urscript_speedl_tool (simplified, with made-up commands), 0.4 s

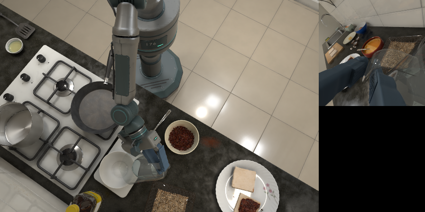R 11 866 8, 50 43 -75, -69 72 -5, 9. Camera 1068, 0 96 27, 100 0 0

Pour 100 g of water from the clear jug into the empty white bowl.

speedl(in_tool([0.000, 0.000, 0.000, 0.00, 0.00, 0.00]), a=5)
rq_move(254)
